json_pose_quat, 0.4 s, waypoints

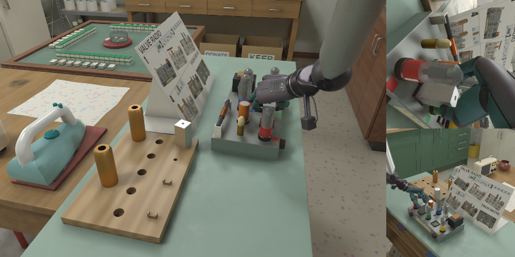R 452 -231 109, -3 -65 -76, 100 -3 0, 28, tips 13 24 124, 24 68 125, 7 68 125, -10 43 56, -22 42 51. Base. Camera 476 513 525, 21 -80 -56, -97 -24 -1
{"arm": {"position": [0.452, -0.231, 0.109], "rotation": [0.241, 0.673, 0.652, -0.252], "gripper": 0.028, "thumb": [0.013, 0.024, 0.124], "index": [0.024, 0.068, 0.125], "middle": [0.007, 0.068, 0.125], "ring": [-0.010, 0.043, 0.056], "little": [-0.022, 0.042, 0.051]}, "base": [0.000, 0.000, 0.000]}

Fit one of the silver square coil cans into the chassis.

{"arm": {"position": [0.452, -0.232, 0.109], "rotation": [0.242, 0.673, 0.652, -0.252], "gripper": 0.036, "thumb": [0.013, 0.020, 0.124], "index": [0.024, 0.073, 0.125], "middle": [0.007, 0.073, 0.125], "little": [-0.021, 0.041, 0.052]}}
